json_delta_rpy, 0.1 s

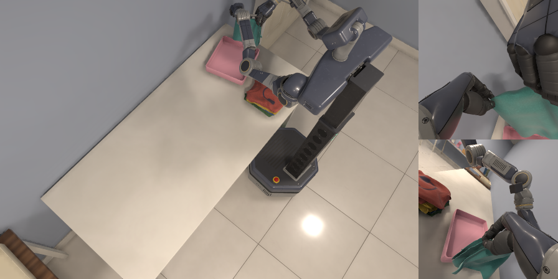R 579 -187 239, 4 32 -95, 2 95 32, 0, tips 13 39 124, 20 46 124, 4 52 126, -13 47 122, -28 49 110. L 717 -137 239, 26 -17 -95, -72 62 -31, 0, tips 15 -36 125, 21 -50 126, 4 -49 126, -12 -47 122, -28 -49 109. Base. Camera -209 1057 1747, 28 -30 -91, -70 -72 2

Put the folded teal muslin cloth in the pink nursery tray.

{"right": {"position": {"x": 2.4, "y": -7.4, "z": -7.0}, "rotation": {"roll": 0.7, "pitch": 0.1, "yaw": -0.2}}, "left": {"position": {"x": 2.4, "y": -6.8, "z": -6.4}, "rotation": {"roll": -0.4, "pitch": -0.7, "yaw": 0.0}}}
